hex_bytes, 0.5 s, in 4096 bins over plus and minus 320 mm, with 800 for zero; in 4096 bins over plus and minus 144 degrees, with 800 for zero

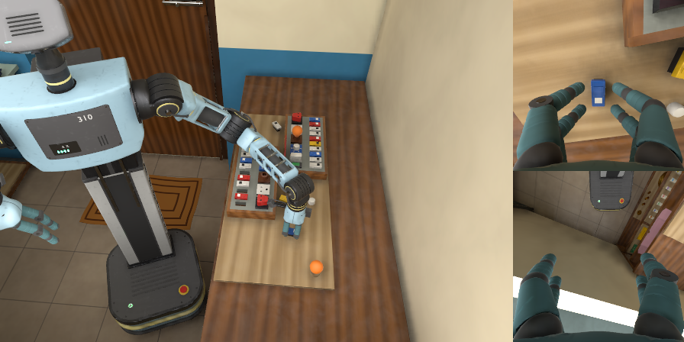R -505 705 411, 0 100 0, 95 0 30, 112, tips 19 -66 131, 19 66 131, -19 66 131, -19 -66 131. L 122 1078 676, -1 100 0, 27 0 96, 37, tips 19 26 131, 19 -27 131, -19 -26 131, -19 26 131. Base. Camera 1132, 0 76 65, 100 0 0

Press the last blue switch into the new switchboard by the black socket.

8008008008008008000008008008008008008008008008008008008007FD80181E800800800DCC8007BD7FC80083D80080083D8008007C2800800800800
